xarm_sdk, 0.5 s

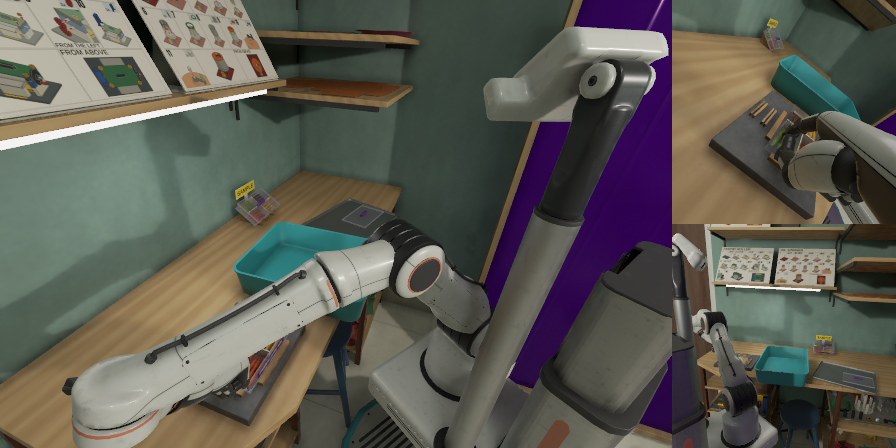R 255 540 39, 6 -7 -100, 62 -78 9, 0, tips 46 111 134, 41 156 173, 8 57 91, -14 54 84, -31 53 78. Base. Camera -177 585 652, 69 -52 -49, -58 -81 4
arm.set_servo_cartesian([255.3, 539.7, 39.0, 174.8, -0.4, 38.7])
arm.set_gripper_position(0)
arm.move_thumb(46.1, 110.5, 134.1)
arm.move_index(41.4, 156.4, 172.5)
arm.move_middle(7.6, 57.1, 90.9)
arm.move_ring(-14.2, 53.7, 83.6)
arm.move_little(-31.1, 52.9, 77.7)
base.move(0.0, 0.0, 0.0)

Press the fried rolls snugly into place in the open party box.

arm.set_servo_cartesian([254.0, 541.8, 37.2, 175.5, -0.2, 38.7])
arm.move_thumb(46.4, 110.5, 133.8)
arm.move_index(41.7, 154.8, 173.2)
arm.move_middle(7.6, 57.4, 91.1)
arm.move_ring(-14.0, 53.4, 83.2)
arm.move_little(-30.8, 52.9, 77.6)
